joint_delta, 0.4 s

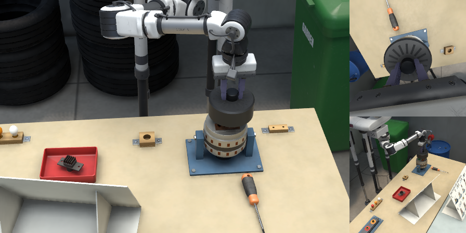R joints 45 106 -72 106 111 -101 -114, 680 87 248, 1 1 -100, 0 -100 -1, 35. Torso joints 656. Base. Camera 1876 -158 1261, -74 5 -67, 8 100 0

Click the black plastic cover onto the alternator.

R517479487526477509500467 B500500500
